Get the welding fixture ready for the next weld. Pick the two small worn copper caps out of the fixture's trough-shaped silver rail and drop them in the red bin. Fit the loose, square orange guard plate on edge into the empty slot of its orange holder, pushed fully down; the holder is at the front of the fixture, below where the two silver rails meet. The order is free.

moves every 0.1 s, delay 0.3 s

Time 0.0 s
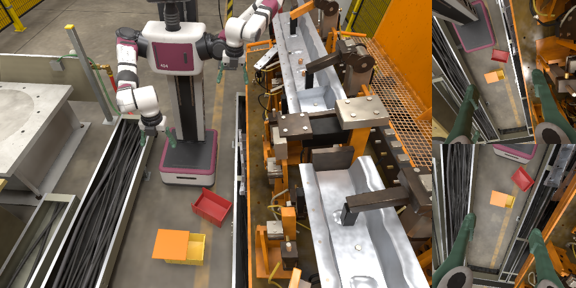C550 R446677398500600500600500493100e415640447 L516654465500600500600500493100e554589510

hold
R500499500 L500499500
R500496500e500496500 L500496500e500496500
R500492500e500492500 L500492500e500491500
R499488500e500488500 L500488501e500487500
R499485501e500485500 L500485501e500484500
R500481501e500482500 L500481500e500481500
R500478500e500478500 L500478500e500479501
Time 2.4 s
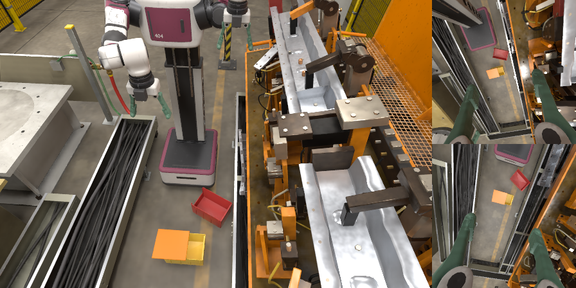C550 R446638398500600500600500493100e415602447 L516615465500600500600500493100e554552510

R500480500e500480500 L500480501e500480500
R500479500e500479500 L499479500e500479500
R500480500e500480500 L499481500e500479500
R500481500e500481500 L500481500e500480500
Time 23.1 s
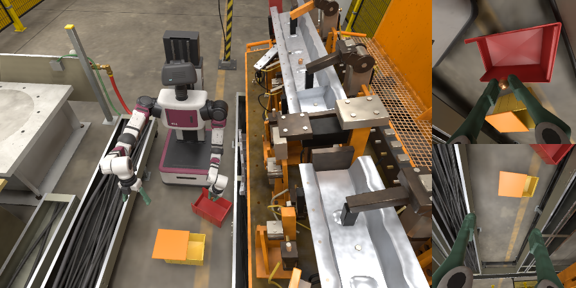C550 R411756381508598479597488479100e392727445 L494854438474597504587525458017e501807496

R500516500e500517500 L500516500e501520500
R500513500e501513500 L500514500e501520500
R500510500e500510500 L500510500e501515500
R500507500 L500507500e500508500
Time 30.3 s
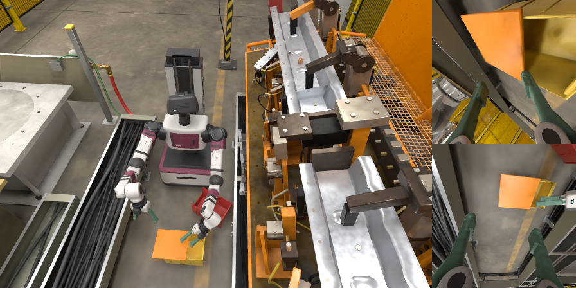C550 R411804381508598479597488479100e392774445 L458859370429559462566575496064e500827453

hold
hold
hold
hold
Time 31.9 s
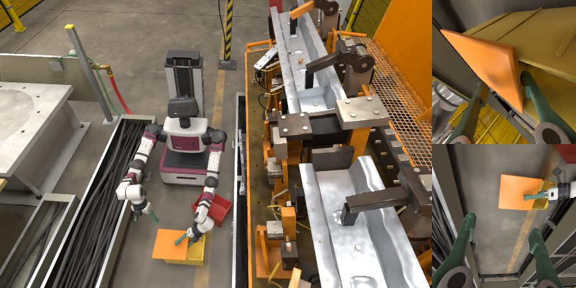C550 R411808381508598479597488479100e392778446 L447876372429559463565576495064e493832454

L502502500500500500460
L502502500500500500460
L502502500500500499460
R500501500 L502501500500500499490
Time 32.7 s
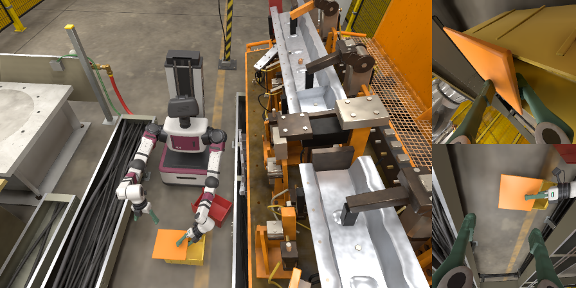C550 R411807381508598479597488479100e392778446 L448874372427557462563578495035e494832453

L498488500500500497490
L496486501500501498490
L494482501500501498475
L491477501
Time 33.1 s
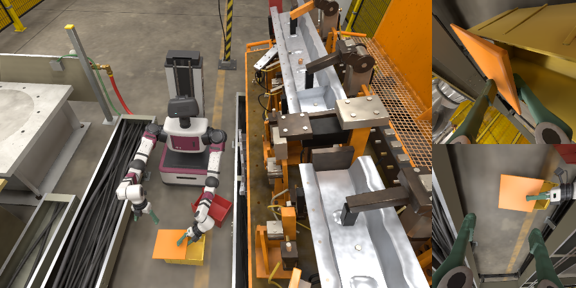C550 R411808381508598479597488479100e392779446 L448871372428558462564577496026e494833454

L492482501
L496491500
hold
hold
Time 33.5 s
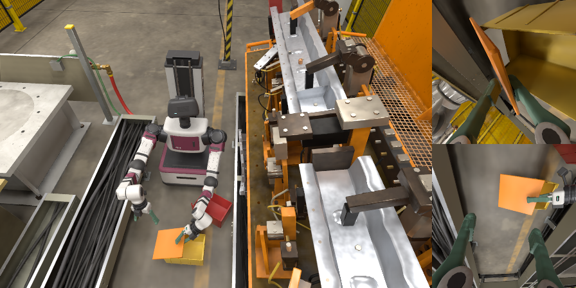C550 R411808381508598479597488479100e392779446 L445863372428559463565576496011e492833454

R500500500 L500500500500500500500
hold
hold
hold
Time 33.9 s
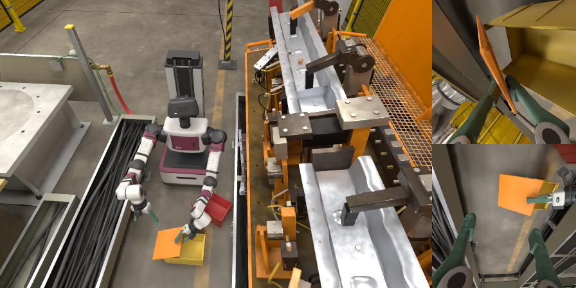C550 R410808381508598479597488479100e392779446 L444862372428559463565576496008e491832454

hold
L498493501497501498500
L495486501497502497500
L489482501497502498500
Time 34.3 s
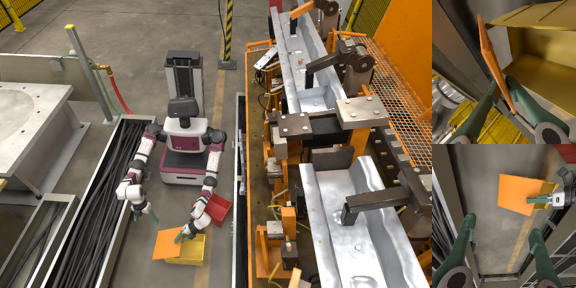C550 R410808381508598479597488479100e392779446 L443862372428559463564576498008e491832454

L486480502
L490480501
L495481500
L499486500
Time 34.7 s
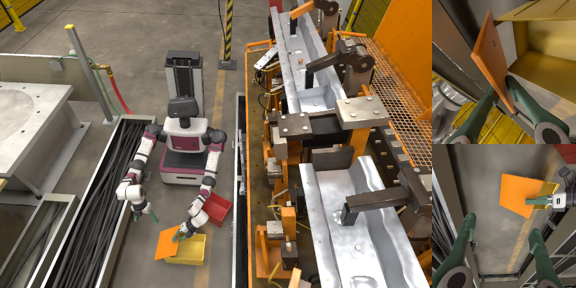C550 R411808381508598480597488479100e392779446 L440857373430561463567574494007e489831454

R501499500 L500493501
hold
hold
R500499501
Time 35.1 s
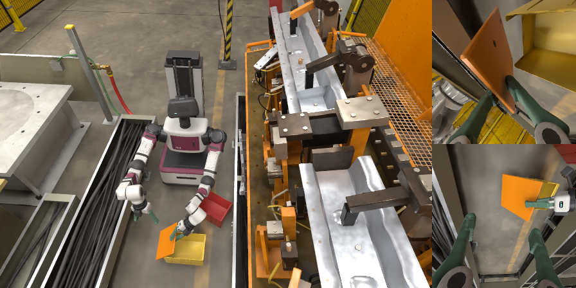C550 R410808381508598480597488479100e392779446 L438851373430561462567574494007e487830453

L500497500500500502500
R500498500 L500496500
R500495500e500496500 L501494500e501497500
R500491501e500493500 L500489500e500492500
R500487501e500489500 L500485500e500488500
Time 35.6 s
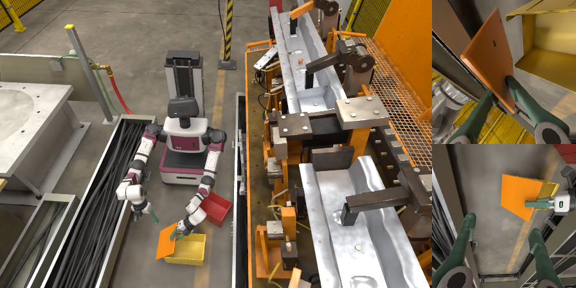C550 R411808381508598480597488479100e392779446 L438851373430560463567574494007e487830454

R500484500e500485500 L500482501e500485500
R500480500e500481500 L500479501e501482500
R500477501e500478500 L500476501e501480500
R500474501e501475500 L501472500e501478499
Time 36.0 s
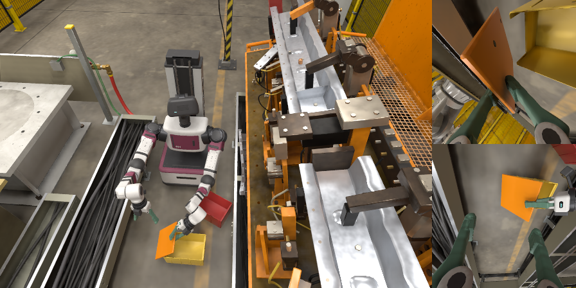C550 R411805381508598480597488479100e392775446 L438848373430560462567574494007e487827453

R500474500e501474500 L501472500e501478499
R500476500e501476500 L500474500e500478500
R500476501e500478500 L500475500e500479500
R500477501e500479500 L500476501e500480500
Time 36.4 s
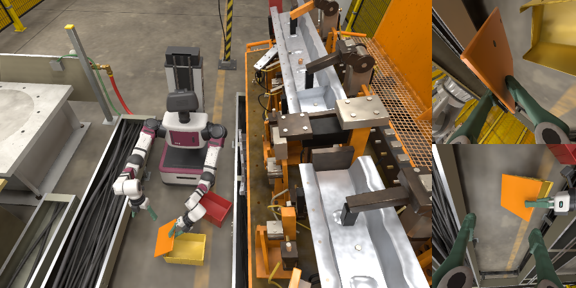C550 R411795381508598480597488479100e392765446 L438838373429560463567574494007e487817453

R500478500e500479500 L500476501e501480500
R500478500e500479500 L500476500e500479500
R501477501e500479500 L500476500e501479499
R501479501e500480500 L501477500e501480500
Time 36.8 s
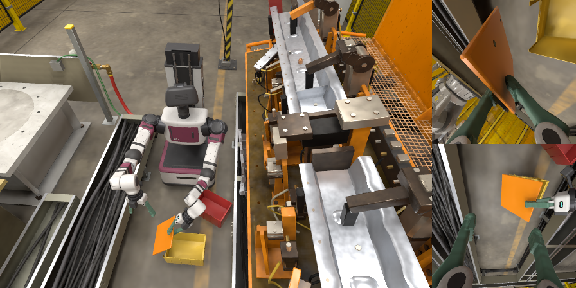C550 R410784381508598480597488479100e392755446 L438828373430560462567574494007e487808453

R500479500e500480500 L501477501e501480500
R500478500e500478500 L500476501e501479500
R500476501e500478500 L500475501e500478500
R500477501e500478500 L500475500e500478500
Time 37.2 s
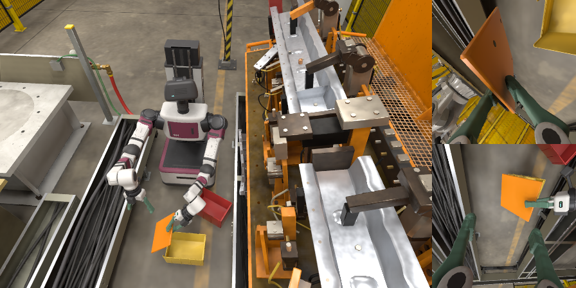C550 R411775381508598480597488479100e393745446 L438818373429560463567574494007e487798453

R500477501e500478500 L500475500e501479500
R500479501e500480500 L500477500e501480500
R500479501e500480500 L501477501e501480500
R500478500e500479500 L501477501e501480500
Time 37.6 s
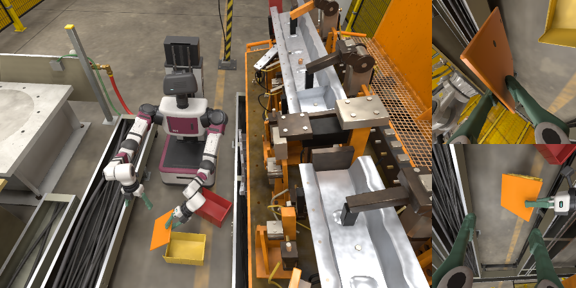C550 R411765381508598480597488479100e393735446 L438808373429560463567574494007e487788453

R500478501e500479500 L500477501e501479500
R500478501e500479500 L500476501e500479500
R500477501e500478500 L500475501e501479500
R501477501e500478500 L501476500e501479500
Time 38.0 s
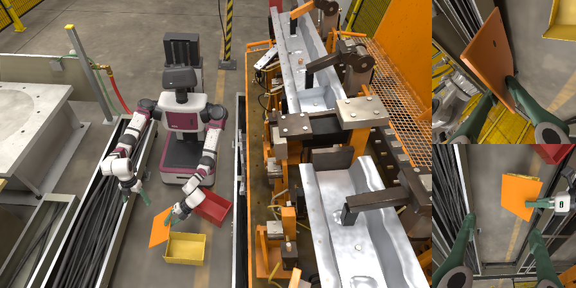C550 R410756381508598480597488479100e393726446 L438799373429560463567574494007e487779453

R501477501e500479500 L501476500e501479500
R500478500e500478500 L500475501e500479500
R500478501e500479500 L500476501e500479500
R500479501e500480500 L500477501e500479500
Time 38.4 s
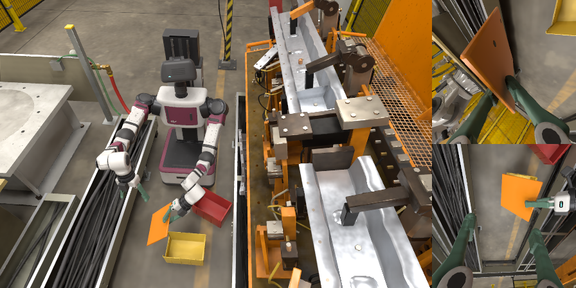C550 R411746381508598480597488479100e392716446 L438789373429560463567574494007e487769453

R500482501e499483500 L500480501e501480501
R500486501e499487500 L500484501e501483501
R500490501 L501488501e500489500
R500493501 L501492500
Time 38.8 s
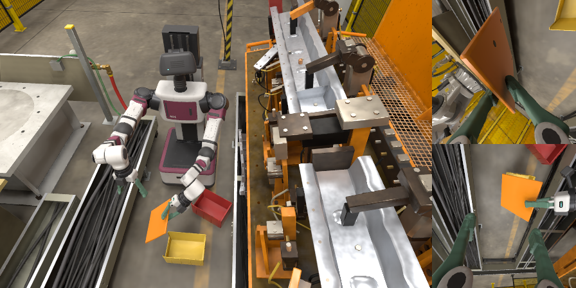C550 R411736381508598480597488479100e392707446 L438780373429560462567574494007e487759453

hold
hold
L500496501
hold
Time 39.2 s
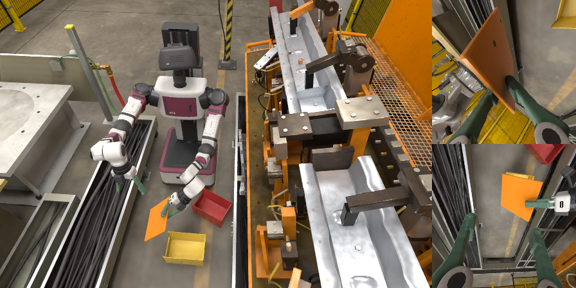C550 R410732381508598480597488479100e392703446 L438776373429560463567574494007e487754454

hold
hold
R500496501e500496500 L500494501e501497500
R500492501e500492500 L500490501e501493500
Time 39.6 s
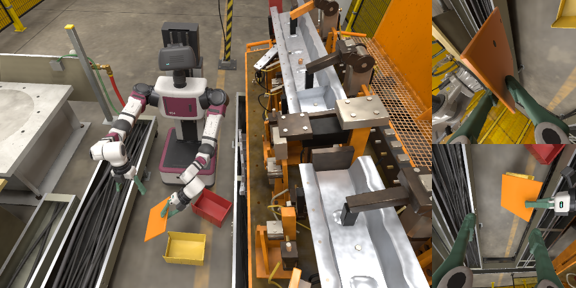C550 R410732381508598480597488479100e392703446 L438775373429560462567574494007e487754453

R501488501e500489500 L501486501e501489500
R501484501e500485500 L501483501e501486500
R500481501e500482500 L501479501e501482500
R500477501e500478500 L500476501e500479500
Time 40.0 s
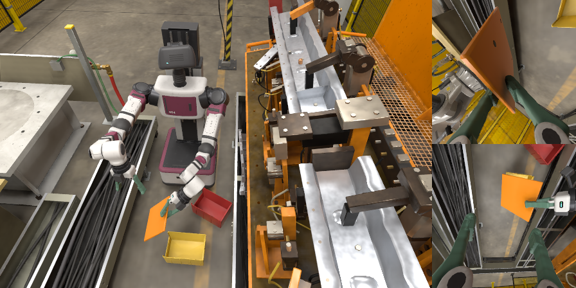C550 R410730381508598480597488479100e392701446 L438773373429560463567574494007e487753454

R500474501e501475500 L500473501e500478499
R500471501e501472501 L500470501e500478499
R500474501e501474501 L501471501e501478499
R500476501e501477500 L501474500e501478499
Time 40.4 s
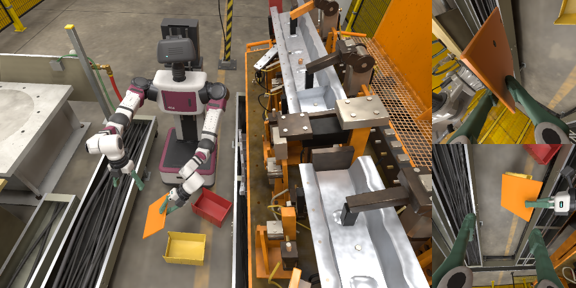C550 R411721381508598480597488479100e392693446 L438764373430560463567574494007e487744454

R501478501e500479500 L500476500e500479500
R501478501e500479500 L500476501e500479500
R500478501e500479500 L500476501e500479500
R500477501e500478500 L500476501e500479500
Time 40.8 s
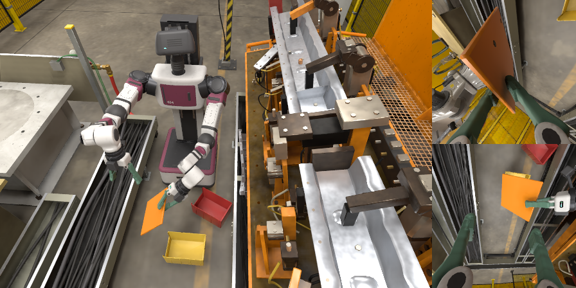C550 R410710381508598480597488479100e393681446 L438753373429560463567574494007e487734453

R500477501e500478500 L500475501e501479500
R500477501e500478500 L500475501e501479500
R500478501e500480500 L501477501e501480500
R500478501e500479500 L501477501e501480500
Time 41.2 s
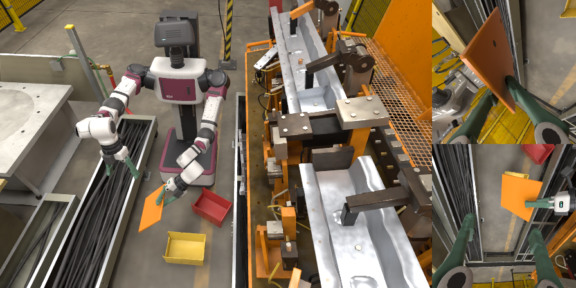C550 R411700381508598480597488479100e393672446 L438744373430560463567574494007e487725453

R501479501e500481500 L501477501e501480500
R501478501e500480500 L500476501e500479500
R500478502e500479500 L500476501e500479500
R500477502e500478500 L500476501e500479500
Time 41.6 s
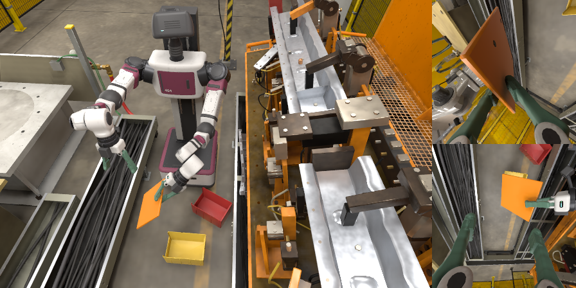C550 R410691381508598480597488479100e393662446 L438734373429560463567574494007e487715453

R500477501e500478500 L500476501e501479500
R500478501e500479500 L501476501e501479500
R500477501e500479500 L501475502e501479500
R500477501e500478500 L501475501e501479500
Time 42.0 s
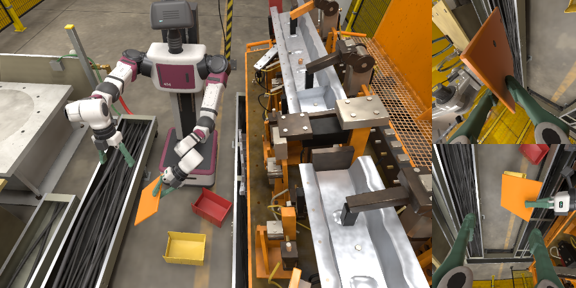C550 R411681381508598480597488479100e393653446 L438725373429560463567574494007e487705453

R501477501e500478500 L500476501e500479500
R501477502e500479500 L500476501e500479500
R500478502e500479500 L500476501e500479500
R500479501e500479500 L500476501e501480500
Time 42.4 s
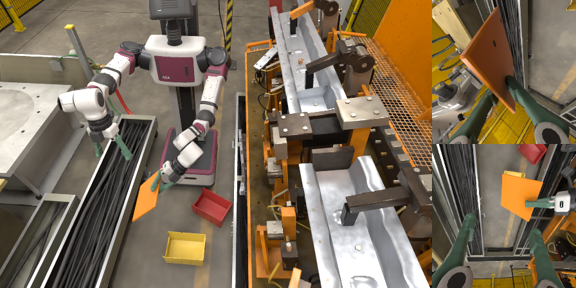C550 R410671381508598480597488479100e392643446 L438715373429560462567574494007e487696453

R500479501e500479500 L501477501e501480500
R500480501e499482500 L501479502e501480501
R500484502e499486499 L501483502e500481501
R501489502 L500487501e500487501
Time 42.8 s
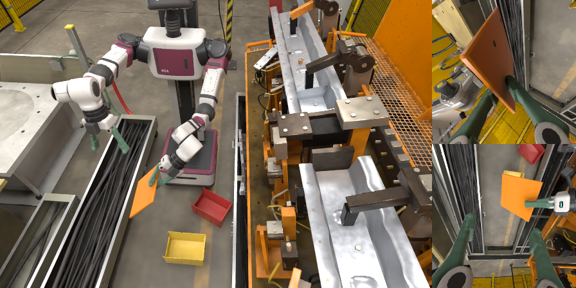C550 R410662381508598480597488479100e393633446 L438705373429560463567574494007e487686453

R500493501 L500491501e500494500
hold
hold
hold
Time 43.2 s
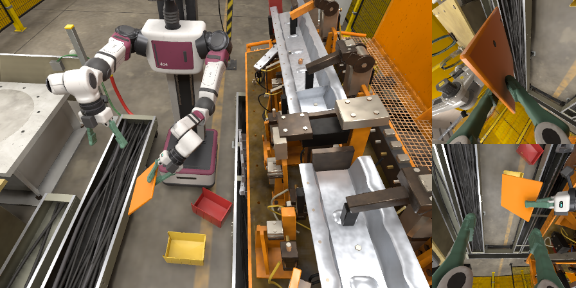C550 R411656381508598480597488479100e392627446 L438700373430560462567574494007e487678454

hold
R501497502 L501495501
R501495502e500496500 L501493501e501496500
R500491501e500492500 L500489501e500492500
R500487501e500488500 L500486502e500488500
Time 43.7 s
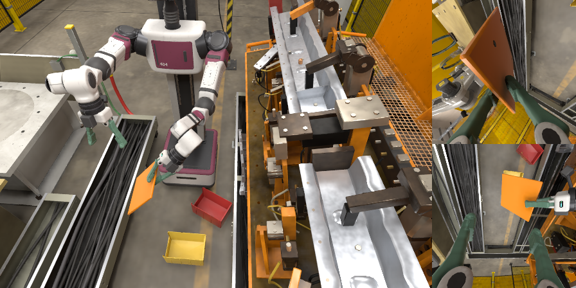C550 R410656381508598480597488479100e392626446 L438699373429560462567574494007e487678454

R500483502e500485500 L500482502e501485500
R501480502e500482500 L501478502e501482500
R501477502e500478500 L501475501e501479500
R500473502e501474500 L501472501e501478499
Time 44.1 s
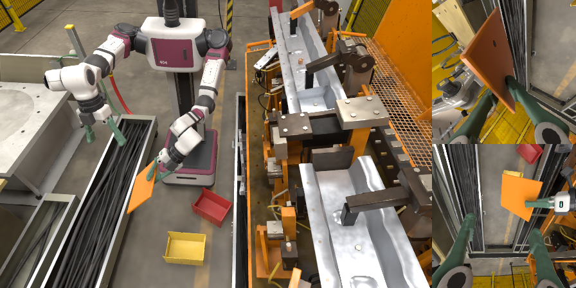C550 R410652381508598479597488479100e392623446 L438696373429560463567574494007e487674454

R500473501e501474501 L500471502e500479499
R500476501e501476500 L500473502e500479499
R500476502e500477500 L500475501e501479500
R500477502e500479500 L500476501e501479500
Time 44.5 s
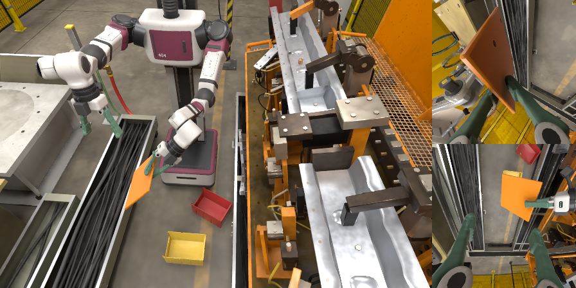C550 R411642381508598480597488479100e392613446 L438686373429560463567574494007e487665453

R501478501e500479500 L501476501e501479500
R501478501e500479500 L501476501e501479500
R501477502e500478500 L501476501e501479500
R500477502e500478500 L500475502e500479500
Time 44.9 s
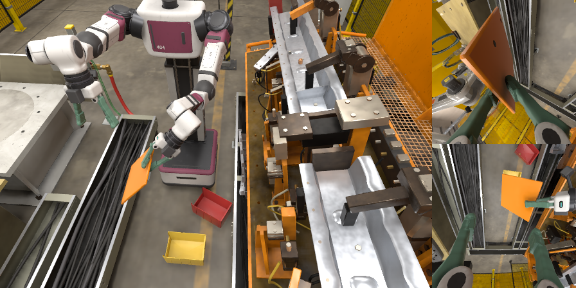C550 R410632381508598480597488479100e392602446 L438675373429560463567574494007e487655453

R500477501e500478500 L500475502e500479500
R500477501e500478500 L500475502e501479500
R500478502e500480500 L501477501e501479500
R500478502e500480500 L501477501e501479500
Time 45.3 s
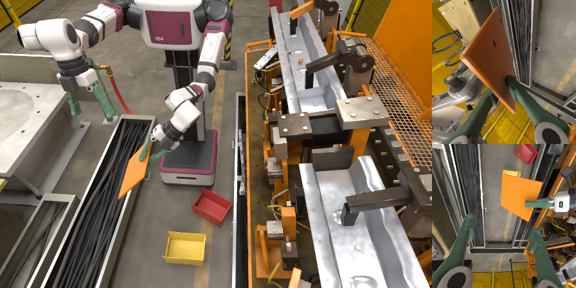C550 R411622381508598480597488479100e393593446 L438666373430560463567574494007e487646453

R501478502e500479500 L501476501e501479500
R501477502e500478500 L500475502e500479500
R500477502e500478500 L500475502e500479500
R500478502e500478500 L500476502e500479500
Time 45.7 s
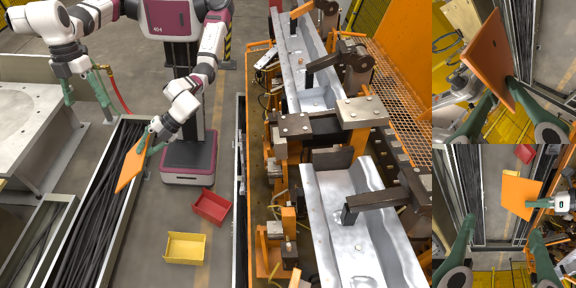C550 R410613381508598480597488479100e392583446 L438656373429560462567574494007e487636453

R500477501e500478500 L501475502e501479500
R501476501e500477500 L501475501e501479500
R501478502e500479500 L501477501e501479500
R500478502e500479500 L500476502e500479500
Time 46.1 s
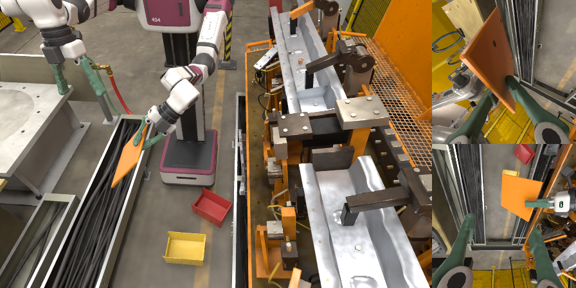C550 R410603381508598480597488479100e392573446 L438646373429560463567574494007e487626453

R500477502e500478500 L500475502e500479500
R500477502e500479500 L500476502e501479500
R500478502e500479500 L501476502e501479500
R501480502e500481500 L501478502e501479500
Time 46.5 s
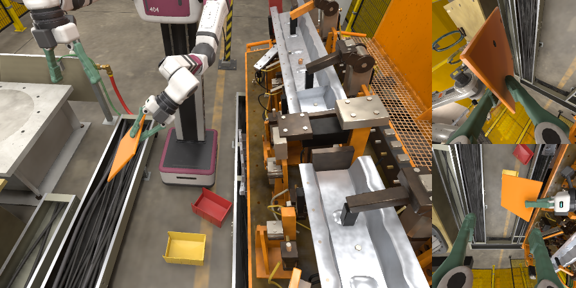C550 R411593381508598480597488479100e393563446 L438637373429560463567574494007e487616453

R501482502e499484500 L501481501e500479500
R500486502e499488500 L500485501e500484500
R500491502e500491500 L500488502e500491500
R500494501 L500492502e500496500
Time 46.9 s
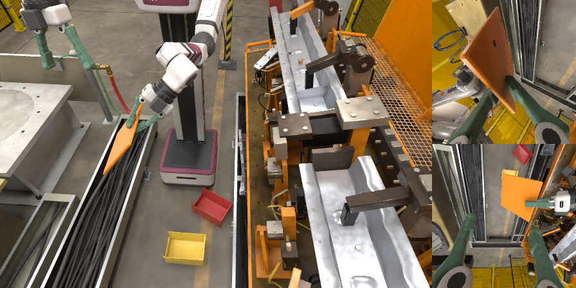C550 R410584381508598480597488479100e392554446 L438627373429560462567574494007e487607453

hold
hold
hold
hold
